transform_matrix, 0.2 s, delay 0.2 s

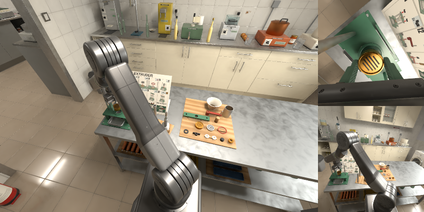R 458 449 128, 0 0 -100, 87 -49 0, 57. Base. Head 13 45. Camera -89 22 762, 69 16 -71, 23 -97 0
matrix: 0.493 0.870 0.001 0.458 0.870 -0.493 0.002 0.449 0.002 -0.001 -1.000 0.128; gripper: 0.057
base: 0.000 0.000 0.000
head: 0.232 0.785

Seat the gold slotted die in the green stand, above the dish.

matrix: 0.493 0.870 0.000 0.457 0.870 -0.493 0.001 0.448 0.001 -0.001 -1.000 0.100; gripper: 0.047
